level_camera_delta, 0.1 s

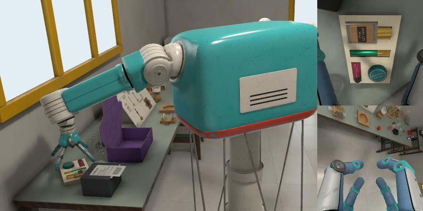R 350 336 1682, -39 66 64, 77 -14 62, 36, tips 0 -24 123, 25 0 123, 0 25 123, -25 0 123. L -397 622 1278, 0 100 2, -39 2 -92, 126, tips 0 97 106, 98 0 106, 0 -100 105, -98 0 107. Base. Camera 685, -3 31 95, 100 8 0

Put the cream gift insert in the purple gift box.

R500500500500500500501t500500500i500500500m500500500r500500500 L500522501500500500500t500501498i501500499m500500499r500500499 B500500500
